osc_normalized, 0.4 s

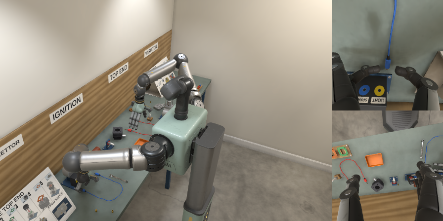R 430 -225 314, 0 0 -100, 0 100 0, 126, tips 0 -75 145, 23 74 147, 0 74 147, -23 74 147. L 545 215 31, 12 2 -99, -8 100 1, 29, tips 0 25 129, 23 -102 130, 0 -22 130, -23 -102 130. Base. Camera -356 1058 1362, 36 -76 -54, -89 -46 7

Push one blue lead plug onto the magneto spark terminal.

[0.000, 0.000, 0.000, 0.000, 0.000, 0.000, -1.00, 0.000, 0.000, 0.000, 0.000, 0.000, 0.000, 0.000, 0.000, 0.000, 0.000, 0.000, 0.000, 0.000, -0.007, -0.163, 0.000, 0.000, 0.000, 0.72, 0.000, -0.030, -0.003, 0.000, 0.000, 0.000, 0.000, 0.043, 0.010, 0.000, 0.000, 0.000, 0.000, 0.000, 0.000]
